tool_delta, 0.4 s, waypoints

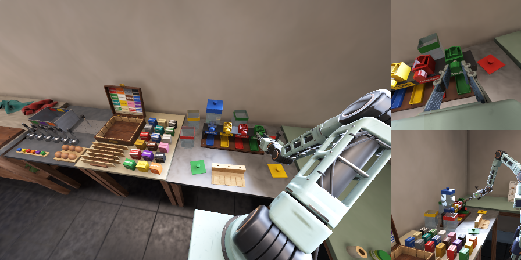R 439 662 558, 13 49 86, 99 0 -15, 32. Base. Camera 832, 0 74 68, 100 0 0

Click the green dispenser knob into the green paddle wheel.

R504500506500500500487 B500500500
